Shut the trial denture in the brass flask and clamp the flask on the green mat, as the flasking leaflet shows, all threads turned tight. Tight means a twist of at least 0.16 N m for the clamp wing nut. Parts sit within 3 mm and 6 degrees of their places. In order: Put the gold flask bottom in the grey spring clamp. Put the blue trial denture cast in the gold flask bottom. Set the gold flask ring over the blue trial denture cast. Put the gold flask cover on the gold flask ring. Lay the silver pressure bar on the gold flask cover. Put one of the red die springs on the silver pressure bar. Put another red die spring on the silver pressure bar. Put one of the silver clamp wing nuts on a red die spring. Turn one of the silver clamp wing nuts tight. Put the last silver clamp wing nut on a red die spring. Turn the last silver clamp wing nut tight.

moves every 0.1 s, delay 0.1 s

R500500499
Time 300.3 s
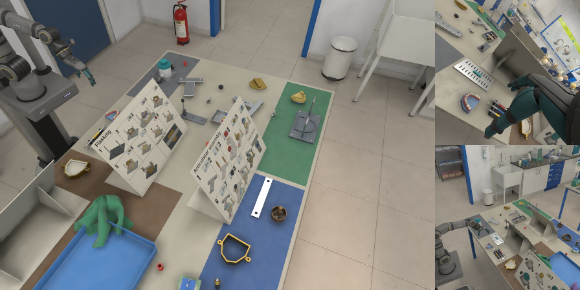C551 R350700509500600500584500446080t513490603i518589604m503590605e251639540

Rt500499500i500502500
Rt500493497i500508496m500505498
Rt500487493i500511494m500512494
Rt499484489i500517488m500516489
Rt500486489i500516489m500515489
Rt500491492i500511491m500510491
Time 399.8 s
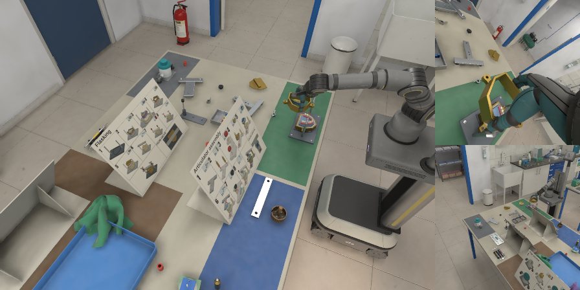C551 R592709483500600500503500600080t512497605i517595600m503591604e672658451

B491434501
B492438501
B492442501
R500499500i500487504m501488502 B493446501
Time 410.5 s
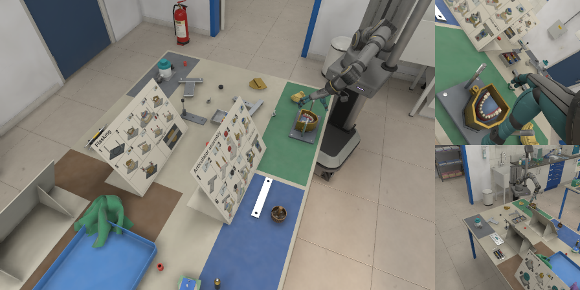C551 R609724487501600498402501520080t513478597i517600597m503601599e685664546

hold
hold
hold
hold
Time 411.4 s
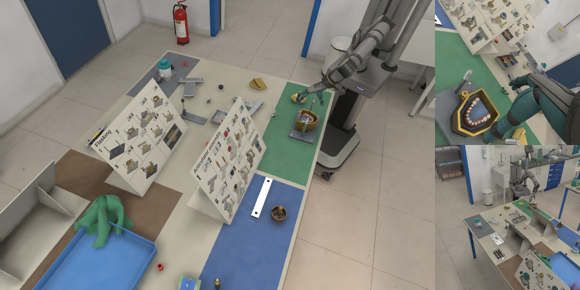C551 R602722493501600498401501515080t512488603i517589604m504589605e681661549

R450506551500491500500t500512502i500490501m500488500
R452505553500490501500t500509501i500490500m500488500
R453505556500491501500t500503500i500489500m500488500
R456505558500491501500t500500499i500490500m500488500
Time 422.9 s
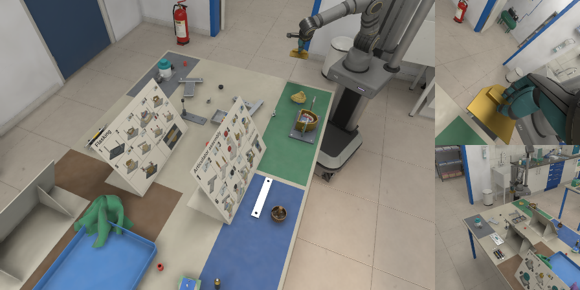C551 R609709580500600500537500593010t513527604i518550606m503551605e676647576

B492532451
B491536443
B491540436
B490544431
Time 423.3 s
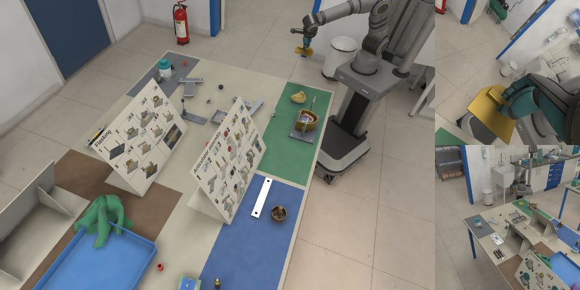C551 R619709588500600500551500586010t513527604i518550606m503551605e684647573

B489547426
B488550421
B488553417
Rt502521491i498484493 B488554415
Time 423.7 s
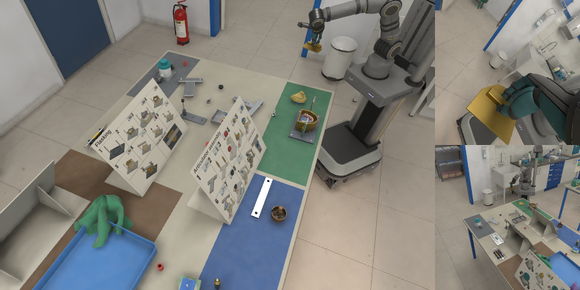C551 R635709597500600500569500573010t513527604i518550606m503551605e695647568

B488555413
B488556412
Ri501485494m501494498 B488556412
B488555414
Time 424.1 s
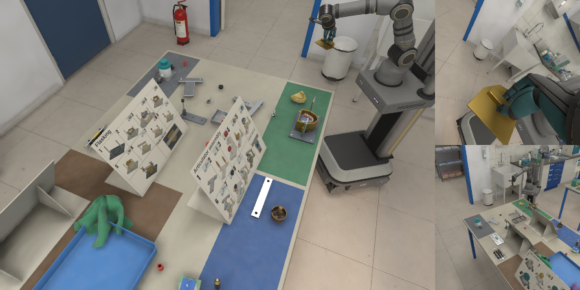C551 R654709602500600500585500553010t513527604i516550606m503550605e705647559

B488554416
B489552419
B489549423
B489546428
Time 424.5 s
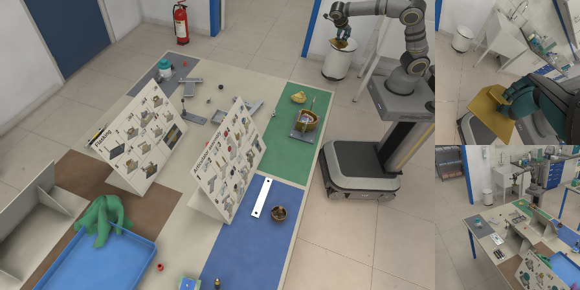C551 R672709602500600500595500532010t513527604i518550606m504551606e712647549

B490542433
B491538439
B492534446
B492529454
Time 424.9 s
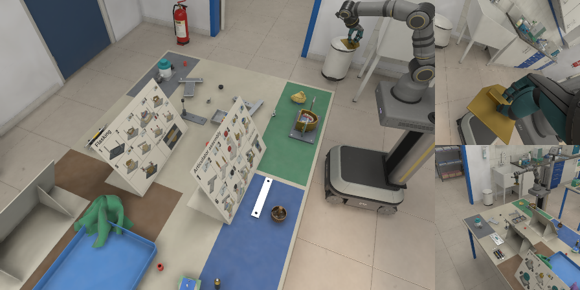C551 R686709599500600500599500515010t513527604i518550606m504551606e716647540

B493524462
B495518471
B497513479
B498507488
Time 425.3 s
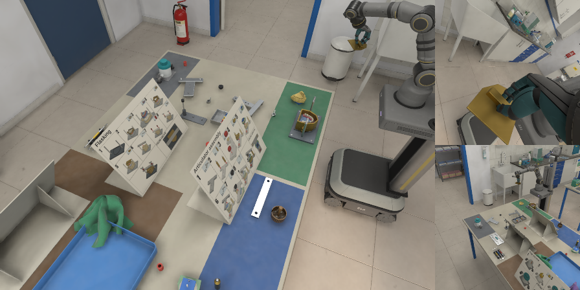C551 R693709597500600500600500506010t513527604i518550606m504551606e717647535

B499504496
B501507500
B504514501
B506522500
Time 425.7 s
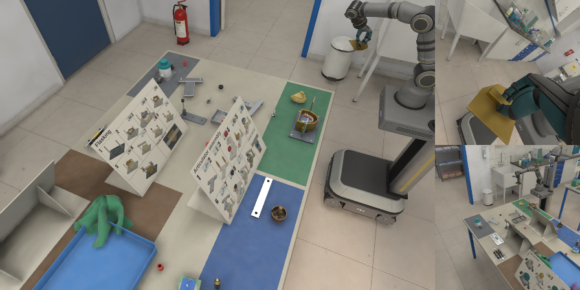C551 R692709595500600500600500505010t513527604i518550606m504551606e716647533

B508530500
B510538500
B512545500
B514551500
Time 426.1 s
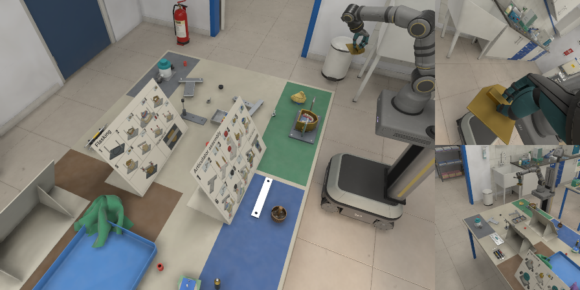C551 R683709583500600500600500505010t513527604i518550606m504551606e707647520

B515557500
B516562500
B517566500
B518569500
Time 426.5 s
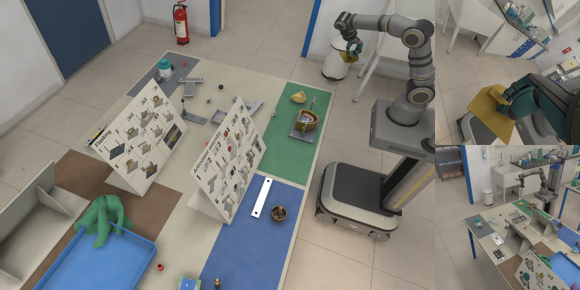C551 R668709562500600500600500505010t513527604i518550606m504551606e692647500

B519571500
B519573500
B519573500
B519573500
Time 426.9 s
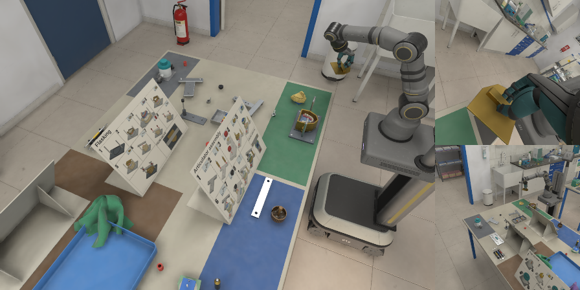C551 R649709538500600500600500505010t513527604i518550606m504551606e673647475

B518571500
B518569500
B517565500
B516561500
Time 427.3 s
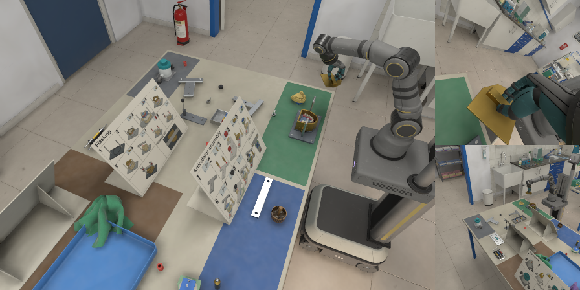C551 R631709514500600500600500505010t513527604i518550606m504551606e655647452

B514556500
B513550500
B512544500
B510537500
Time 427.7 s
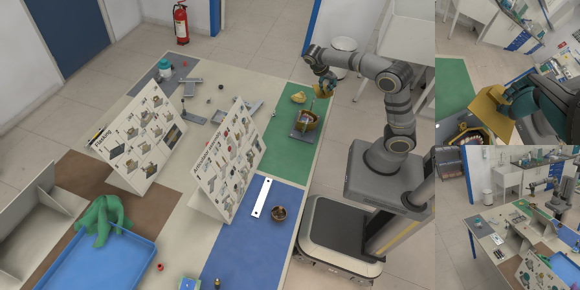C551 R618709497500600500600500505010t513527604i518550606m504551606e642647435

B508530500
B505521500
B503513500
hold
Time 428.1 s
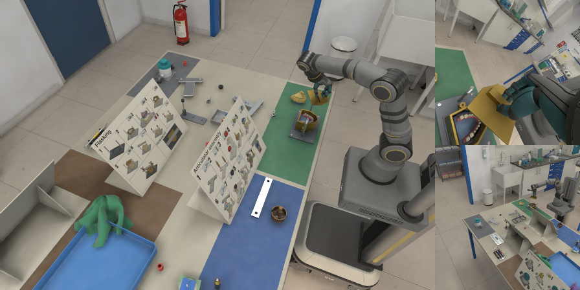C551 R612709489500600500600500505010t513527604i518550606m504551606e637647427

hold
Rt503520492i499484493m500493496
hold
hold
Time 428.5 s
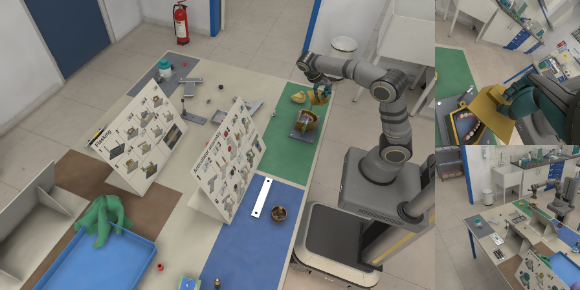C551 R612709489500600500600500505010t514527604i517550605m504550605e636647426

R498500500500505500500
R497501499500510500500
R495503499499515499500
R493503498499519499500
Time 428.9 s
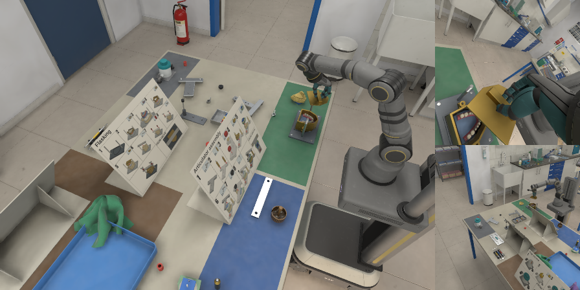C551 R612710489500600500600500497010t514527604i517550605m504550605e635648428

R492504498499521499500
R492506498499522500500
R492514498499522500500
R493524498499521500500
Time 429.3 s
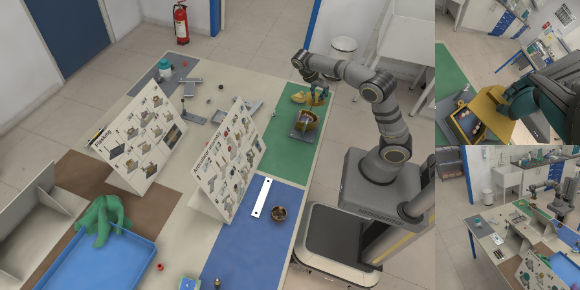C551 R609712488501600499596499474010t514527604i517550605m504550605e630652431

R495534499499515500500t501521492i500485494m500494498
R497539500
R499537500
R500532500500501500500
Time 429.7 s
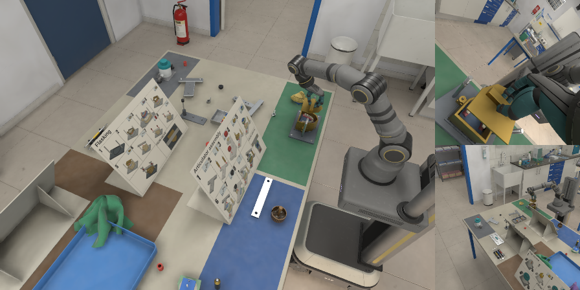C551 R608724488501600498592498461011t513527604i519550606m504551606e626656435

R500526500
R500521500
R500514499
hold
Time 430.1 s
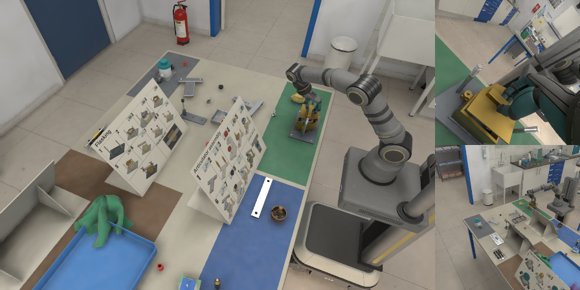C551 R608732487501600498592498461011t513527604i519550606m504551606e624658436

hold
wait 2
R501501501500502501500
R501503501499504501500
R501504501499505501500t503521492i498484493m501492496
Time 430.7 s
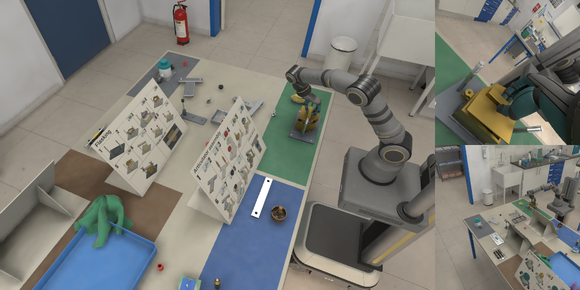C551 R608733487501600498592499460011t513527604i519550606m504551606e623659436

R501504501499505501500
R501504500
R501504500i499485494m500494497
R500505500
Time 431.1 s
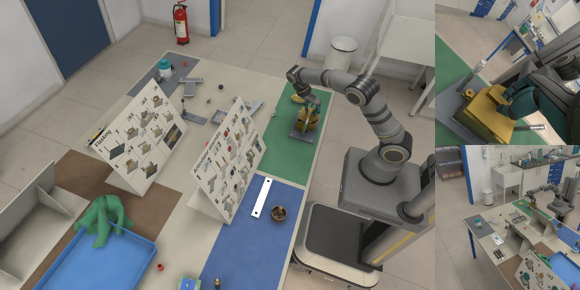C551 R608735487500600497590499456010t513527604i518550605m505550605e623660437

R500505500
R500505500
R500503500
R500502500
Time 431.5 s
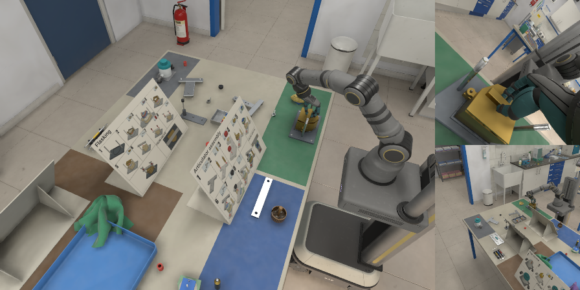C551 R608737487499600497590499456011t513527604i518549606m505551605e623660437

R500502500
hold
hold
hold
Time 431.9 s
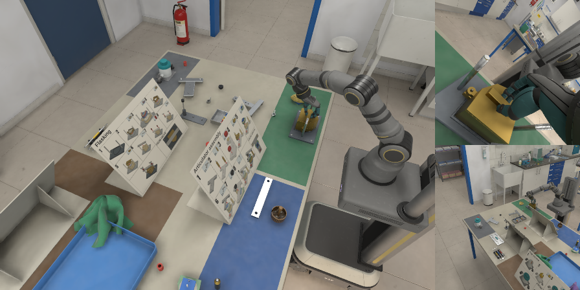C551 R608738487499600497590499456011t513527604i518549606m505551605e622660437

hold
R500500500t502511497i499492497m500497499
Rt499500500i500499500m500499500
Rt500499500i500501500m500501500
Rt500499500i500502500m500502500
Rt500499500i500502500m500503500
Rt500498500i500503500m500503500
Rt500493500i500510500m500507500
Rt500494500i499511499m499506500
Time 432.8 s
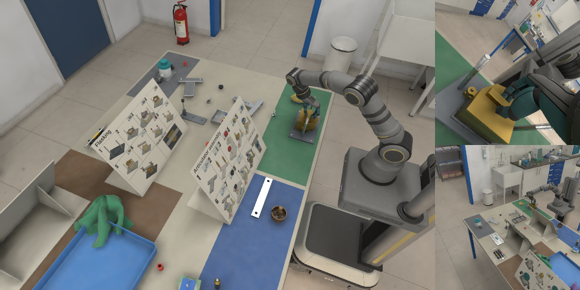C551 R608738487499600497590499456018t513523605i518553606m505555606e622660437

Rt500497500i499510499
Ri499503500
R500496501i500498500
R500488501
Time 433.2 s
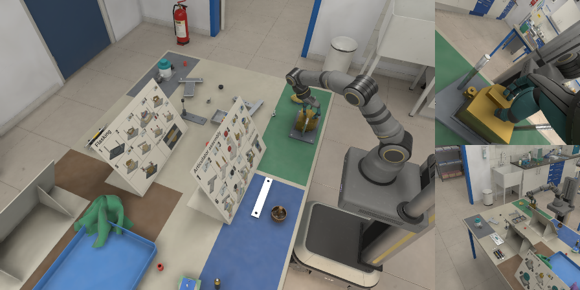C551 R608738487499600497590499456030t513519605i517563605m504560606e622660437

R500478501
R500469500
R500465500
R501463500
